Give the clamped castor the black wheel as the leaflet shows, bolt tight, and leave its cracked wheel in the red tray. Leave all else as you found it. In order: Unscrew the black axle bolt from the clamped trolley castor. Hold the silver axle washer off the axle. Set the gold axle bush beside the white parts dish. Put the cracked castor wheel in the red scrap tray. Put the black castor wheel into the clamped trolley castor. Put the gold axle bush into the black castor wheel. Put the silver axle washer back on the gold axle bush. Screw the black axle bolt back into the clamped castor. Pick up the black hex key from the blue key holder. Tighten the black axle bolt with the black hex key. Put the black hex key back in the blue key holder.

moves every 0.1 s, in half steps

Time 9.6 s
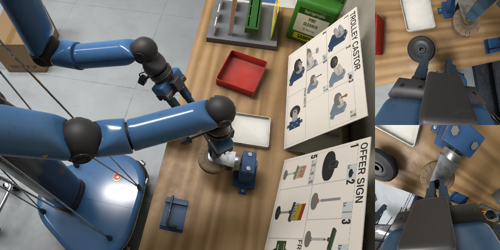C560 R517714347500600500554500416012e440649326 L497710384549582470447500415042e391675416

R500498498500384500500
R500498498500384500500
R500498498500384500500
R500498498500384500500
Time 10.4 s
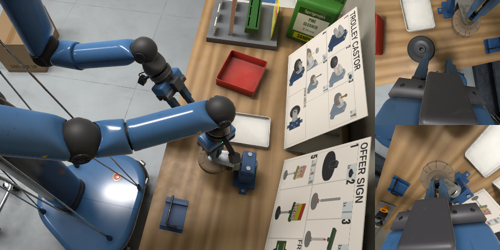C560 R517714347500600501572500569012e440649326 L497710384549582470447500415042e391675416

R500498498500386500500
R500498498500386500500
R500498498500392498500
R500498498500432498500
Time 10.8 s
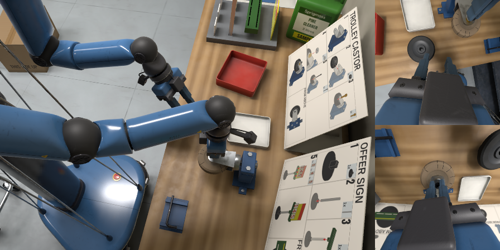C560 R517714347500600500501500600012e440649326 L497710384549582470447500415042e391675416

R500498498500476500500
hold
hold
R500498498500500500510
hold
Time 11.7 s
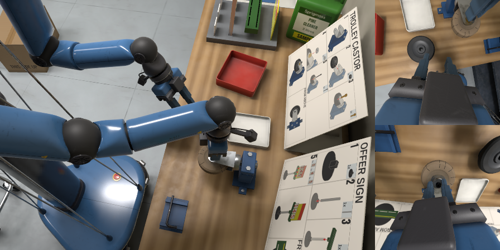C560 R517714346500600500504500600022e440649326 L497710383549582470447500415042e391675416

R500500502500594500500
R500500502500614500500
R498500500500618500500
R498500500500618500500
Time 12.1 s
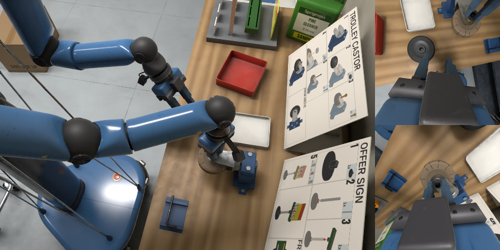C560 R517714347500600501578500563022e440649326 L497710384549582470447500415042e391675416

R500500500500618500500
R500498500500618500500
R500498500500618502500
R500500500500618502500
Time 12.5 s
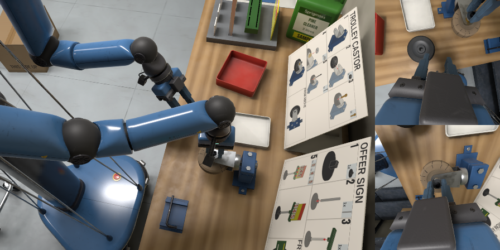C560 R517714347500600501598500479022e440649326 L497710384549582470447500415042e391675416

R500500500500618500500
R498500498500618500500
R498500498500618500500
R500498500500618500500
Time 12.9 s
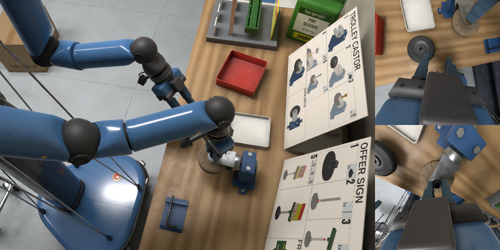C560 R517714346500600500544500410022e440649325 L497710384549582470447500415042e391675416

R500498502500618500500
R500500500500618502500
R500500500500618502500
R500498500500618500500
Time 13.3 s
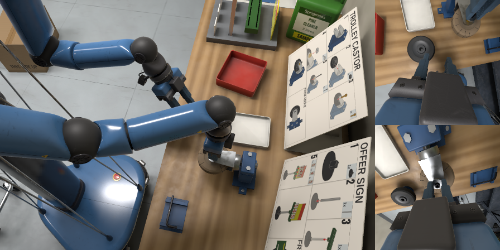C560 R517714347500600500458500409022e441648326 L497710384549582470447500415042e391675416

R500498500500618500500
R498500500500618500500
R500500500500618500500
R500500500500618500500
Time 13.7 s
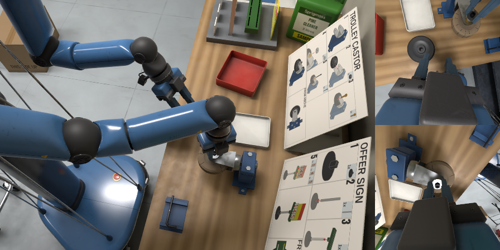C560 R517714347500600500403500476022e440648326 L497710384549582470447500415042e391675416

R500500500500618500500
R500500500500618500500
R500500500500618500500
R500498500500618500500
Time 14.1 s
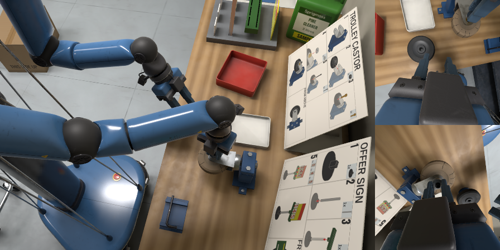C560 R517714347500600500421500561022e440648326 L497710384549582470447500415042e391675416

R498498500500610500500
R498500500500570500500
R500500500
hold
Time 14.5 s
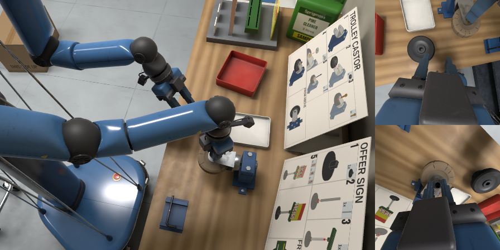C560 R517714347500600501453499588022e440649326 L497710384549582470447500415042e391675416

hold
R500500500500500500478
hold
hold
hold
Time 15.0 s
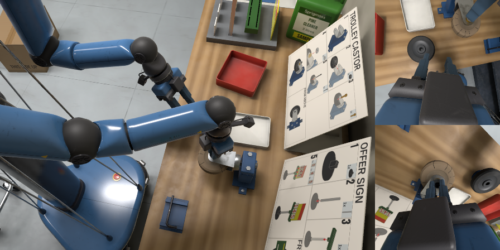C560 R517714347500600501453499588012e440649326 L497710384549582470447500415042e391675416

hold
hold
R500498498500492500500
R500498498500450500500
R500498498500406500500
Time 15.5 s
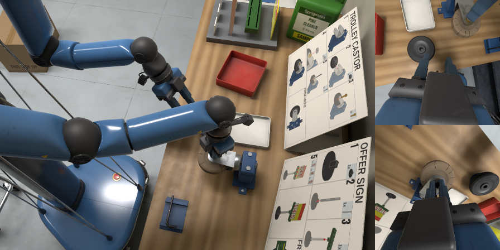C560 R517714347500600501439499580012e440649326 L497710384549582470447500415042e391675416

R500498498500386500500
R500498498500382500500
R500498498500382500500
R500498498500382500500
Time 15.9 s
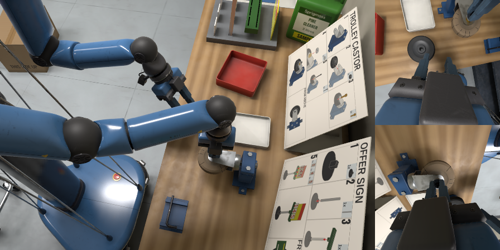C560 R517714347499600500400499504012e441648326 L497710384549582470447500415042e391675416

R500498498500382498500
R500498498500382498500
R500498498500382500500
R500498498500382500500
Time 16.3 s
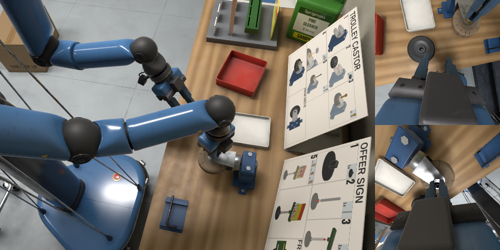C560 R517714347500600500434500425012e440649326 L497710384549582470447500415042e391675416

R500498498500382500500
R500498498500382500500
R500498498500382500500
R500498498500382500500
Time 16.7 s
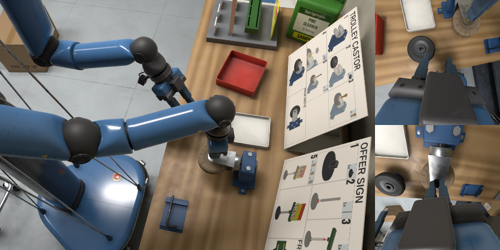C560 R517714347500600500518500402012e440649326 L497710384549582470447500415042e391675416

R500498498500382500500
R500498498500382500500
R500498498500382500500
R500498498500382500500
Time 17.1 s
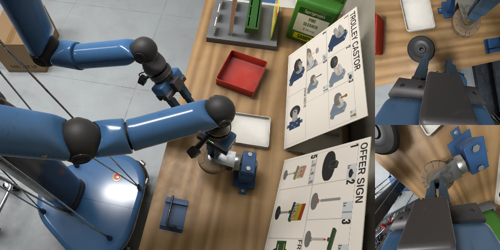C560 R517714347500600500588500452012e440649326 L497710384549582470447500415042e391675416

R500498500500382500500
R500498500500382500500
R500498500502380500500
R500498498502380500500
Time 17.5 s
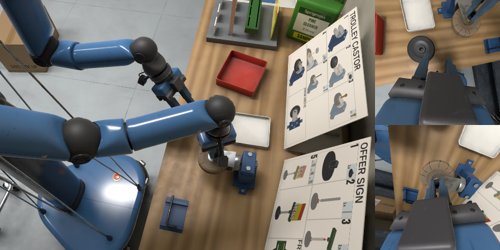C560 R517714347500600500592500540012e440649326 L497710384549582470447500415042e391675416

R500498498500382500500
R500498498500382500500
R500498498500382498500
R500498498500390498500
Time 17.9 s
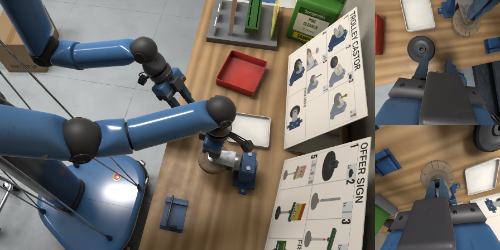C560 R517714347500600501526500596012e440649326 L497710384549582470447500415042e391675416

R500498498500432500500
R500498498500476500500
hold
hold
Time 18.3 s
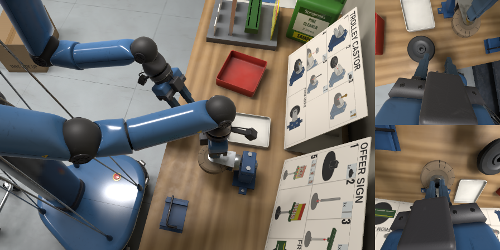C560 R517714347500600501496499600012e440648326 L497710384549582470447500415042e391675416

R500498498500502500510
hold
hold
hold
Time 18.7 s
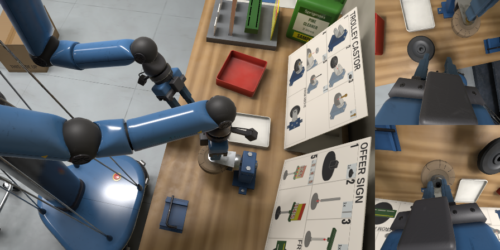C560 R517713346500600501496499600022e441648325 L497710383549582470447500415042e391675416

R498500500500508500500
R498500502500550500500
R498500502500594500500
R500500500500614500500
